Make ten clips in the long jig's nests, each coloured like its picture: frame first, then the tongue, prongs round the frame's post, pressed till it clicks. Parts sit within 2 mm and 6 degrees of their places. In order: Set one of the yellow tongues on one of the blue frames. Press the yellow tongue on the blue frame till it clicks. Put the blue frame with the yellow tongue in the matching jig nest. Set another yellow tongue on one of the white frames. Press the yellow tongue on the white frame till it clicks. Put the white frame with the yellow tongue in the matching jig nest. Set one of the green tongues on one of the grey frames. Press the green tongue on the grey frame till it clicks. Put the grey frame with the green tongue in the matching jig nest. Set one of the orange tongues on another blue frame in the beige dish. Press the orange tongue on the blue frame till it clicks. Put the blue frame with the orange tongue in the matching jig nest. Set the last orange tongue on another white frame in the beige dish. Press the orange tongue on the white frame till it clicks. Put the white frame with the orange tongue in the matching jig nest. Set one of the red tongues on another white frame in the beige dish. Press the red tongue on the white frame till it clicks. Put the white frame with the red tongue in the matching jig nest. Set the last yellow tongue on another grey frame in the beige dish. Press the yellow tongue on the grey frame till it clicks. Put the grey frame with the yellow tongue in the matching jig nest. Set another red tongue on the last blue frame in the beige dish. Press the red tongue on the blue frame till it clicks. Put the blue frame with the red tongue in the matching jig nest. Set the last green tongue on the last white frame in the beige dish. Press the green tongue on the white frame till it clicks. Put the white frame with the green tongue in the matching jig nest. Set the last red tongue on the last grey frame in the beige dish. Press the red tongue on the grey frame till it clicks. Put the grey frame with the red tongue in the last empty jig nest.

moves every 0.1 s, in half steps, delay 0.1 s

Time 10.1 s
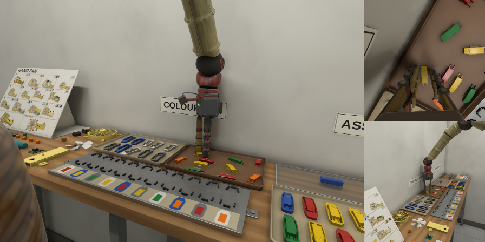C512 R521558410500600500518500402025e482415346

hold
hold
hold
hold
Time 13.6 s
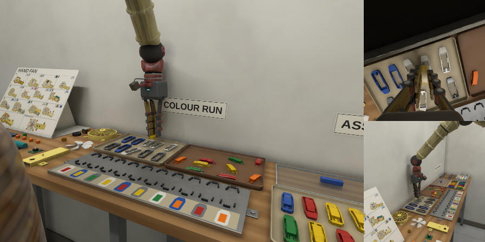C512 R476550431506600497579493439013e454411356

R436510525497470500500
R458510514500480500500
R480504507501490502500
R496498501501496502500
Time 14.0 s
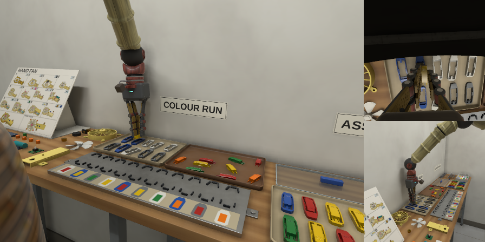C512 R461553437509600496591491460013e445416360

hold
hold
hold
hold
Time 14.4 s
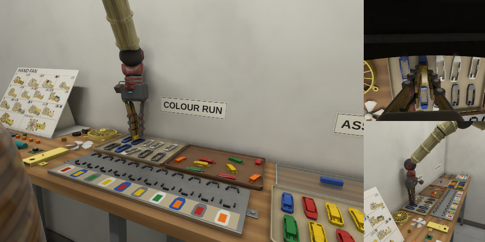C512 R461553438508600496592491461013e445416360

R503504500
R504512502
R503514500
R502508499
R500502497
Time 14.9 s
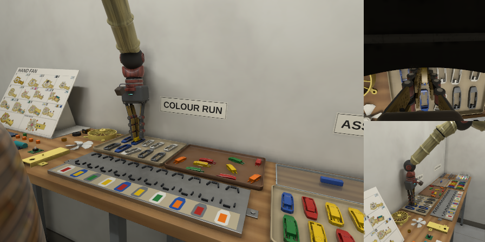C512 R461555438508600496592491461013e445418361

hold
R498500497
R496500498
hold
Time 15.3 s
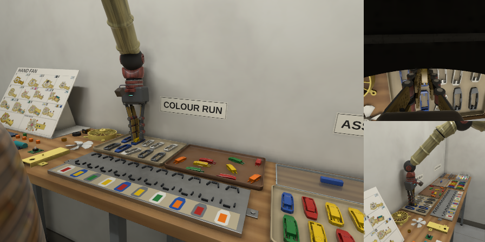C512 R461556438508600496592491461013e445418361

R497498500
R497498500
hold
hold
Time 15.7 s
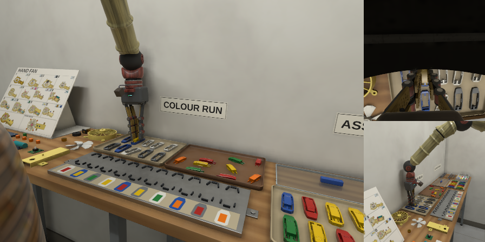C512 R460556439508600496592491461013e445419362

hold
hold
R500496497500500500510
R500496497500500500506
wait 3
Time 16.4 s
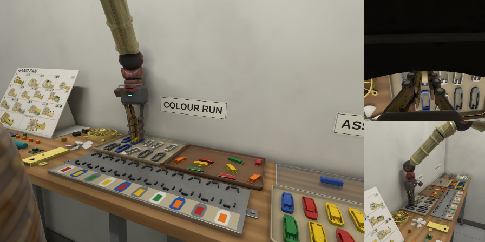C512 R460556439508600496592491461016e445419362

hold
hold
R502490496
R502486496
R502488496501500502500
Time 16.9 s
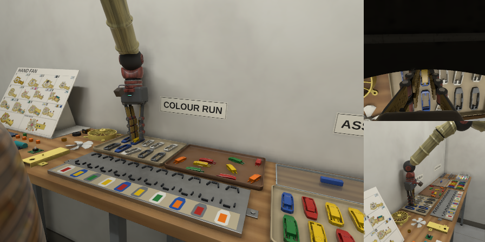C512 R460556439508600496592491461019e445418362

R502494496502500503500
hold
hold
hold
